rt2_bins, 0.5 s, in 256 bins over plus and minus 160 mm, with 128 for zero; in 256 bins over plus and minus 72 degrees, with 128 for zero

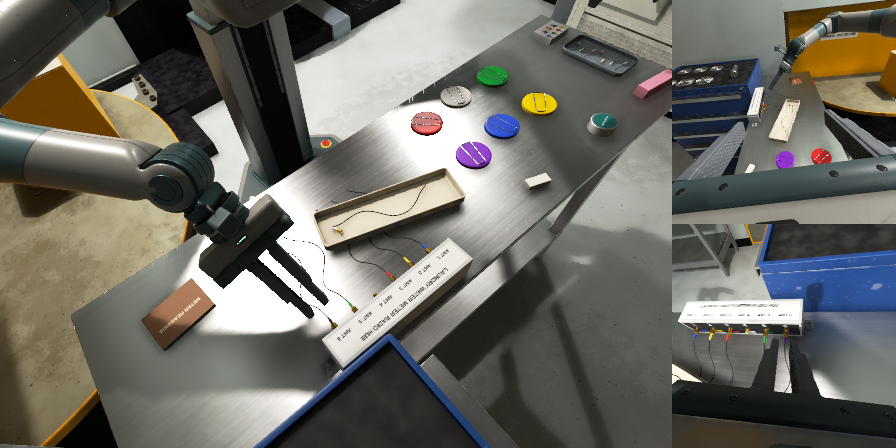R 689 -398 65, 64 16 -75, -7 -96 -27, 17. L 646 162 293, -6 -92 -38, -100 4 5, 128. Camera 901 -471 600, -46 30 -84, 67 74 -10

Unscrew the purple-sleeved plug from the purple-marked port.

0 142 130 112 165 125 127 220 128 128 128 128 128 128 0
